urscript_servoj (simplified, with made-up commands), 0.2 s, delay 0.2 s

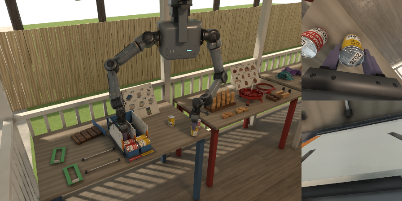R joints 31 61 -74 73 -46 -13 -21, 346 -489 890, 0 -1 -100, -92 -40 0, 62. L joints 7 18 -46 86 -54 -67 -21, 295 73 885, 0 -3 -100, 86 -51 2, 54. Torso joints 691. Base. Camera 1746 -396 1872, -89 8 -44, 11 99 -4
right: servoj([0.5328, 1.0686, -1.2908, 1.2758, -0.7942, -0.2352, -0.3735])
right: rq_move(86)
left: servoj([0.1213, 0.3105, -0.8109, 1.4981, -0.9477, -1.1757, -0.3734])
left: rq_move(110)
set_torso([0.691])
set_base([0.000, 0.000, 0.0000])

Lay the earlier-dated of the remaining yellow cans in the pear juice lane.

right: servoj([0.5872, 1.2683, -1.2112, 1.5810, -0.9691, -0.2463, -0.2354])
right: rq_move(53)
left: servoj([0.0950, 0.2911, -0.8383, 1.6746, -0.8969, -1.1578, -0.3362])
left: rq_move(140)
